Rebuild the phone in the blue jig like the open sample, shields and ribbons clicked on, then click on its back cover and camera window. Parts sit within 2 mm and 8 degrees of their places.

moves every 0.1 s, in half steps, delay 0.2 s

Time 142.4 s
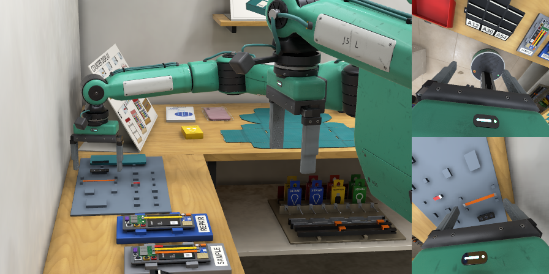C517 R438652682501600502400501502106e529589699 L539580495500600500473500596110e597543424

R502498498528498502500
R503500497532498503500
R503500497534498504500
R502500498534496502500
R502500498534496502500
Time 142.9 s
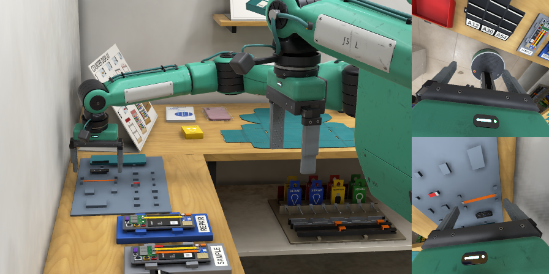C517 R438653682498596527400499499106e527588697 L539580495500600500473500596110e597543424

R502502498534498502500e477496474
R502502498534498502500
R502498498534496502500
R502500498534496502500
R502500498534496502500
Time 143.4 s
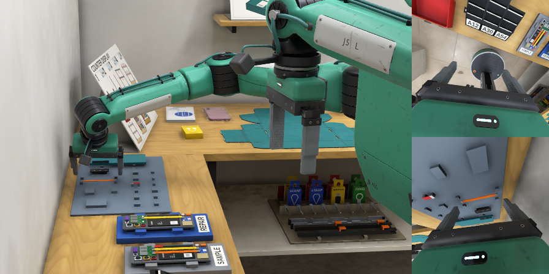C517 R438654682496582556400499495106e522588691 L539580495500600500473500596110e597543425

R503502497534496502500
R502502498533498501500
R502500498531498501500
R502500498522498501500
R502500498514498501500
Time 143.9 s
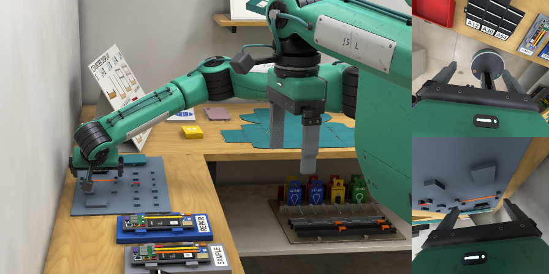C517 R438654682494561579400500492106e517590684 L539580495500600500473500596110e597543425

R502498500508498502500
hold
R502498500500500500500
hold
hold
R502500498
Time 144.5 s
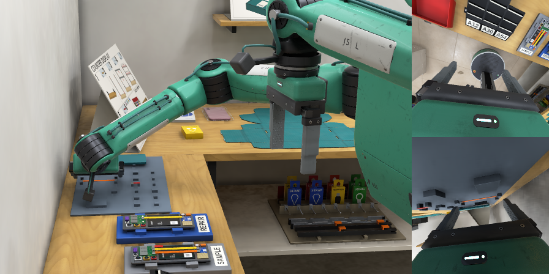C517 R438655682492556583400500491106e516591683 L539580495500600500473500596110e598543425

R504504499
R504506501
R502506500
R502508500
R502506498
R502502500502500500500
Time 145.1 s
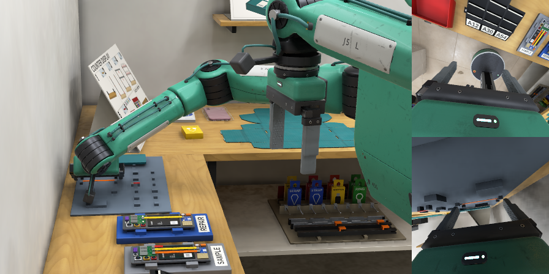C517 R438657682492556583400500491106e516592682 L539580495500600500473500596110e598543425

hold
R504502501
hold
hold
hold
R502498500
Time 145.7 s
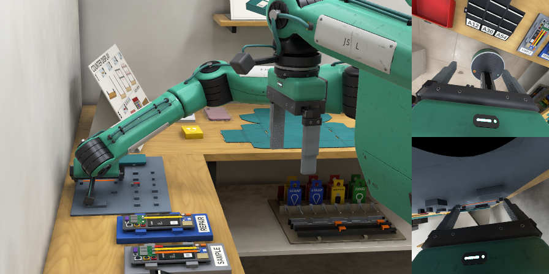C517 R439657681492555583400500491106e516592682 L539580495500600500473500596110e597543425

R502496500
hold
R502496500
hold
hold
hold
R502498500
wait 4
R502498500
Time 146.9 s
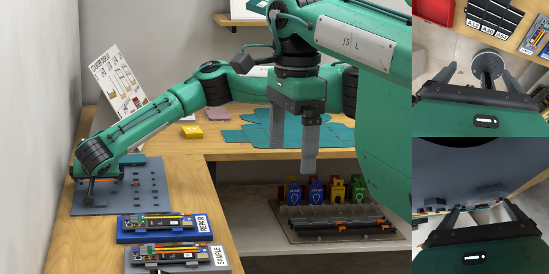C517 R438657682492555583400500491106e516592682 L539580495500600500473500596110e598543425

hold
hold
R502500500
R502500500500500500487
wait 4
R502500500500500500497
hold
hold
R502492498496500499500
R503486497494500499500e502490502
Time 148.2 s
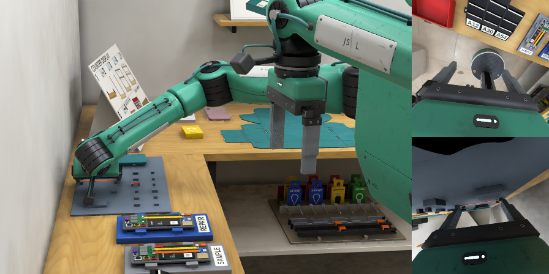C517 R438657682492555583400500491096e516592682 L539580495500600500473500596110e597543425

R503484497488500499500e505482507
R503486495484500498500e506488510
R505488497484500498500
R502492498488500499500
R500492498492500500500
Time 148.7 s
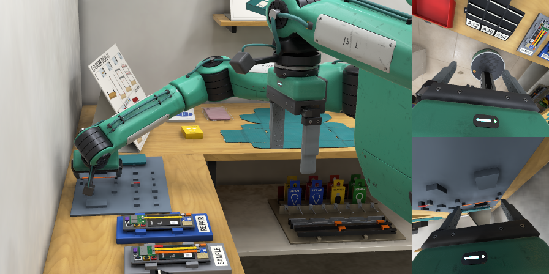C517 R439654681493564577400500491096e518589685 L539580495500600500473500596110e598543424

hold
hold
hold
R502496498496500499500
R503494495488500499500
R504492491478500499500
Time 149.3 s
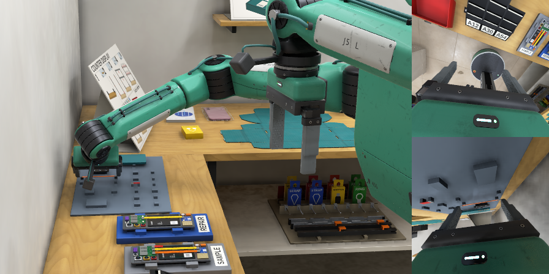C517 R438654681493567574400500490096e519589686 L539580495500600500473500596110e598543424

R507492487470500497500
R505490485464500496500
R505490485462500496500
R506492483462500496500
R506494481464500496500
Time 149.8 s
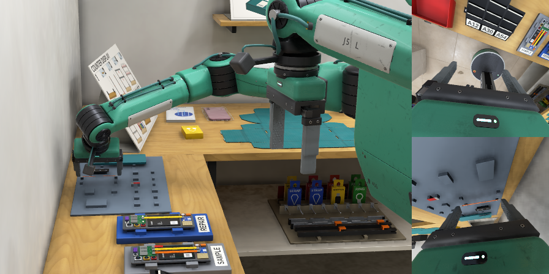C517 R439652678495584555400500491096e523587692 L539580495500600500473500596110e598543424

R506496483464500496500
R505498487464500496500
R505498487464500496500
R505498485464500498500e511500513
R505500485464500498500
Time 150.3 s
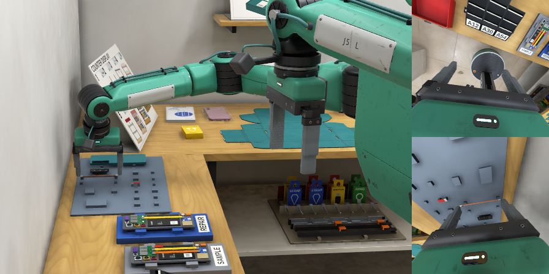C517 R440652674498597523400500490096e527588697 L539580495500600500473500596110e598543424

R505500485464500496500
R506502483462500496500
R504502482462500496500
R504502482462500496500
R506502481464500496500
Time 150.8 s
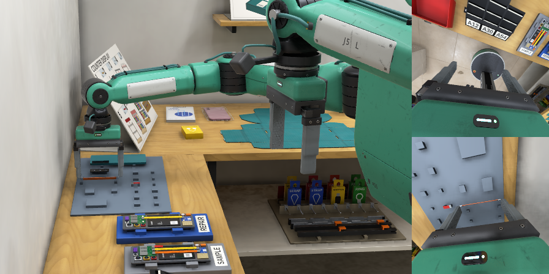C517 R441652669501599488400500490096e530591700 L539580495500600500473500596110e597543425

R506502481464502496500
R506500483464502496500
R506502483464500498500
R506502483464500498500
R506502483464500496500
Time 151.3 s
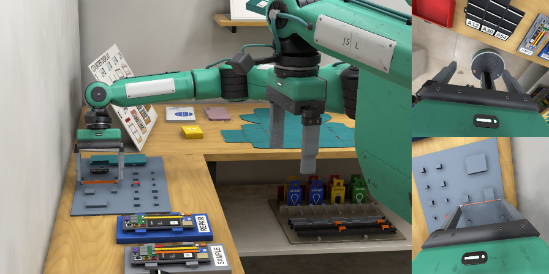C517 R442654665505590456400500491096e532596701 L539580495500600500473500596110e597543425

R506500483464500496500e490520488
R505500487472500498500
R504498491484500498500
hold
R502498498498500500500
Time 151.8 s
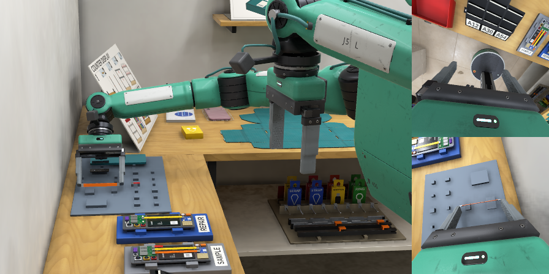C517 R442655661506572431400500491096e531600699 L539580495500600500473500596110e597543424

hold
hold
hold
hold
R503496497
hold
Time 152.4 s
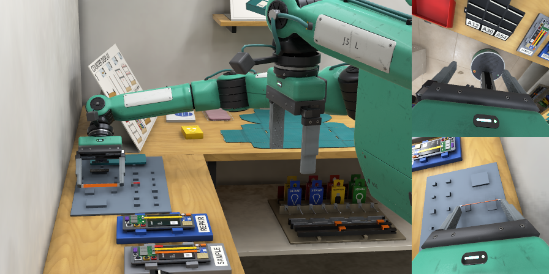C517 R442655661507571430400500490096e531601699 L539580495500600500473500596110e597543424

hold
R502496498
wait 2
R504500499
R504504499
R502506498500500502500
R503506497
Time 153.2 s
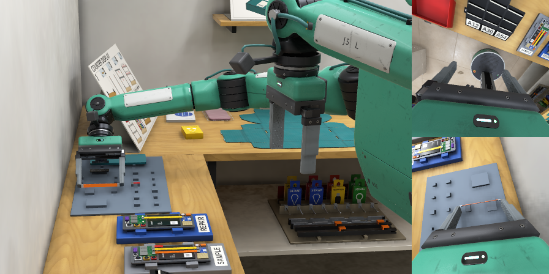C517 R443655661507571430400500490096e531601699 L539580495500600500473500596110e597543425

R503504497
R504504499
hold
hold
hold
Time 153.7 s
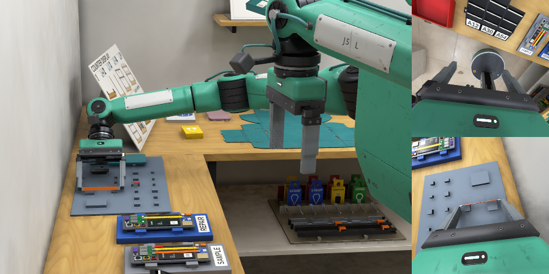C517 R443657660506571430400500490096e531602699 L539580495500600500473500596110e597543425

hold
R502498500
hold
R502498498500500500510
R502498498
R502498500
hold
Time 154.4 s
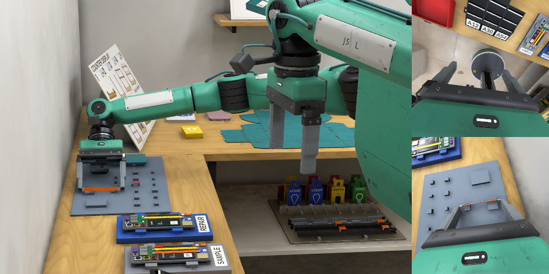C517 R443657661506571430400500490105e531602699 L539580495500600500473500596110e597543424

R502496498
R503488497504500501500
R502480498508502502500
R502480498518504502500
R502488498531504501500
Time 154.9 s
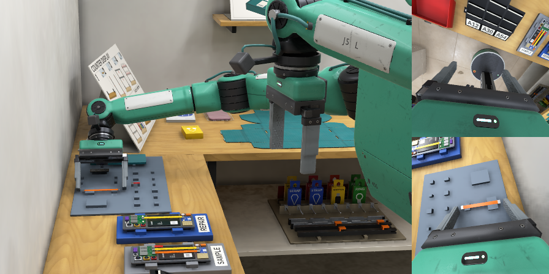C517 R443656661506572431400499491106e532601700 L539580495500600500473500596110e597543425

R501492496537506500500
R503492497539506501500
R503492497538506502500
R503490497538506502500e487476493
R502492498539506501500e486476489
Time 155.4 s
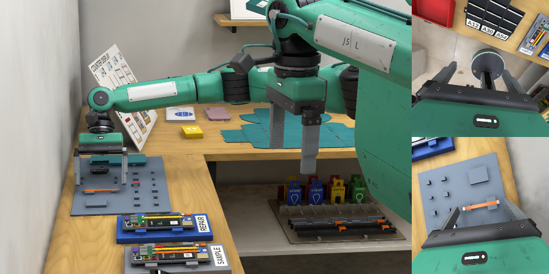C517 R443654660503589455400501496106e533595702 L539580495500600500473500596110e597543425

R501492496539506501500e481480483
R501492496536506502500
R502490498534506502500
R502492498529504500500
R503496497518508500460
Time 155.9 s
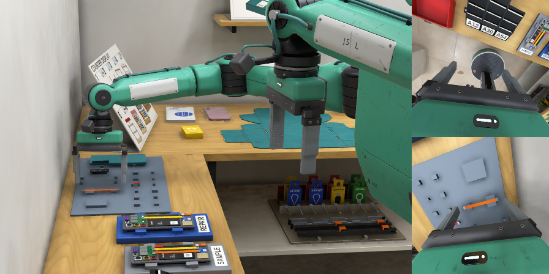C517 R443652660500599488400500502106e529589699 L539580495500600500473500596110e597543425

R502498498508538500460
R502498498502570500460
R502498498500582500460
R502498498500586500471e495496495
R502496498500586500500
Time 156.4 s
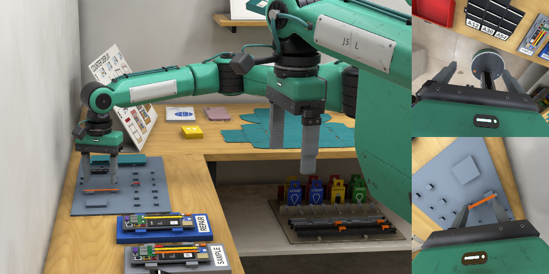C517 R443652660500600500407500538040e528589697 L539580495500600500473500596110e597543425

R502496498500584500500
R502498500500586500500
R502498500500584500500
R502502498500566500500e495500495
R502506498502544500500
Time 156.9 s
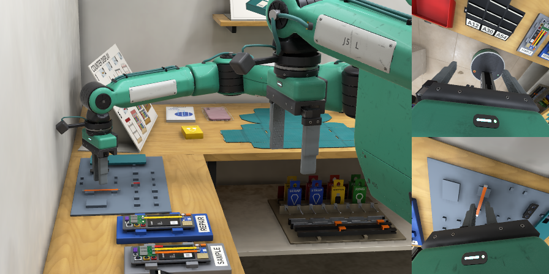C517 R443652660500600500463500593022e528589697 L539580495500600500473500596110e597543424

R502502498502522500500
hold
hold
R502498500
hold
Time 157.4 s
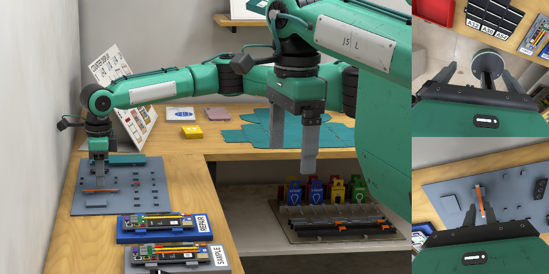C517 R443653660500600501490499600022e527589697 L539580495500600500473500596110e597543424

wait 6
R502508500
R504520501500502502500
R504520499
R502514498500500500500
hold
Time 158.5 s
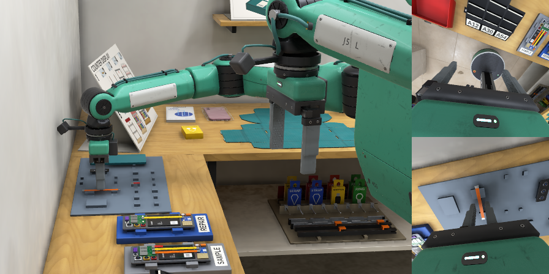C517 R443657660500600501491499600022e528591697 L539580495500600500473500596110e597543424

hold
hold
hold
R502498500
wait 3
R502496498500500500485
hold
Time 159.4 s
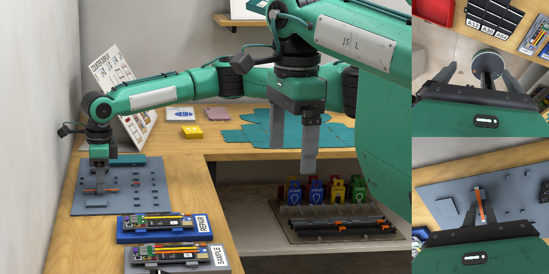C517 R443658660500600501491499600022e527591697 L539580495500600500473500596110e597543424

hold
hold
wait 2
R502482500
R505464497
R517450481
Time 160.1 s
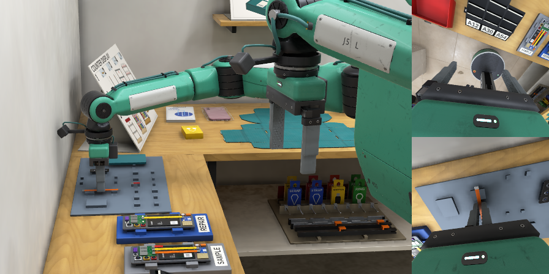C517 R443656660500600501491499600007e527591697 L539580495500600500473500596110e597543424

R531448462
R549464439e503484505
R563484422
R568496415
R569500413
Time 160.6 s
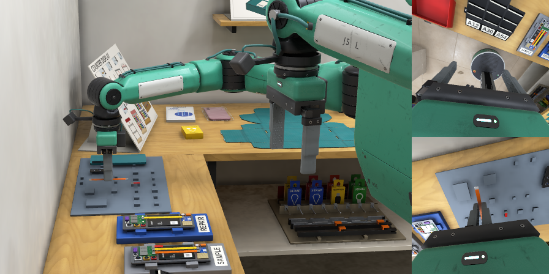C517 R452647647500600501491499600007e529587699 L539580495500600500473500596110e597543425

R567500413
R566498415e485500484
R569498413e480498479
R569498413e479500477
R566498415e476506472
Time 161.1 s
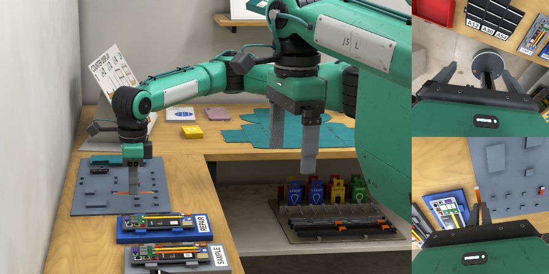C517 R470647624500600501491499600007e527587697 L539580495500600500473500596110e597543425

R561500419e473504467
R551510436
R537518453
R520520476498500502500
R508518494
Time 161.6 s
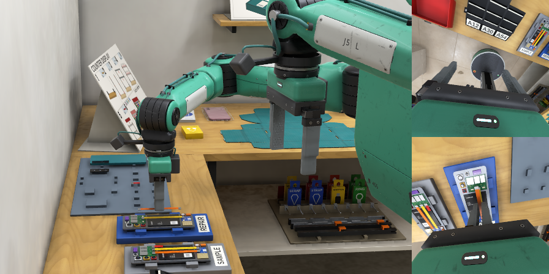C517 R484649605500600501491499600007e521589689 L539580495500600500473500596110e597543424

R502510500500500500500
R502502500
hold
hold
hold
R500502502
